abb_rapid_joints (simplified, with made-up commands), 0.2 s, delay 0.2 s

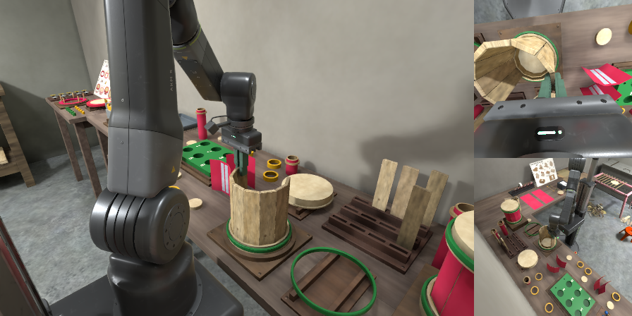R joints -31 21 110 0 48 32, 389 123 1035, 0 0 -100, 2 100 0, 7. Torso joints 536. Base. Camera -60 -371 1401, 59 67 -44, 74 -67 -2
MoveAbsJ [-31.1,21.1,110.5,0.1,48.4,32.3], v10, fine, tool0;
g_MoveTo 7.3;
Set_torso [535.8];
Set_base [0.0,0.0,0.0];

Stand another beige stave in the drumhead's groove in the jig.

MoveAbsJ [-31.2,21.2,110.5,0.1,48.4,32.3], v10, fine, tool0;
g_MoveTo 17.3;
Set_base [-0.1,0.2,0.0];
